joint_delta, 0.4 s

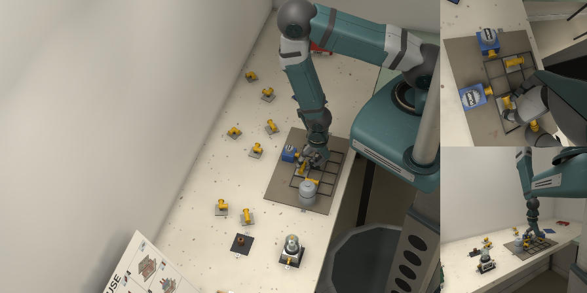R joints -31 63 134 -17 157, 308 151 836, 35 49 -80, -47 -65 -60, 11, tips 15 28 125, 16 65 125, 7 43 69. Torso joints 819. Base. Camera -383 1043 2315, 50 -40 -77, -71 -70 -9

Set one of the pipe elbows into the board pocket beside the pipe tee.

R549419536544469499t500500500i500500500m500499504 B500500500
